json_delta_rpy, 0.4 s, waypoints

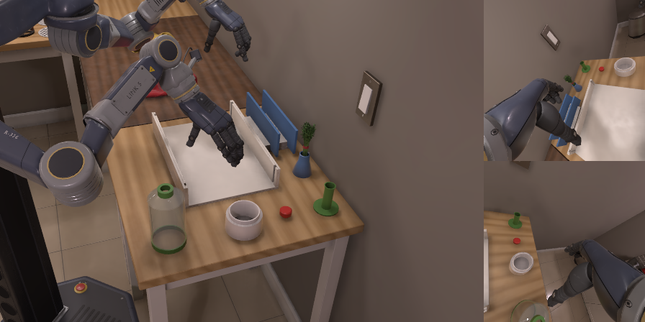R 512 101 297, 0 0 -100, 100 0 0, 96, tips 15 -12 123, 21 106 124, 4 106 125, -13 107 122, -28 104 102. L 379 462 349, 0 0 -100, -100 0 0, 88, tips 15 12 123, 19 -106 124, 4 -76 120, -13 -85 122, -27 -94 107. Base. Camera 887 -700 939, -29 74 -61, 92 39 4

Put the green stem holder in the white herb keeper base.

{"right": {"position": {"x": -0.5, "y": -0.5, "z": 0.3}, "rotation": {"roll": 0.0, "pitch": -0.1, "yaw": 0.0}}, "left": {"position": {"x": -0.5, "y": -0.5, "z": 0.4}, "rotation": {"roll": 0.0, "pitch": -0.1, "yaw": 0.0}, "grip": 0.75, "index": {"index_x": -3.6, "index_y": 0.0, "index_z": 0.1}, "middle": {"middle_x": 2.5, "middle_y": 32.1, "middle_z": -45.1}, "ring": {"ring_x": 3.2, "ring_y": 45.5, "ring_z": -55.0}, "little": {"little_x": 6.2, "little_y": 55.5, "little_z": -45.1}}, "base": {"forward": 0.0, "left": 0.1, "turn_left": 0.0}}
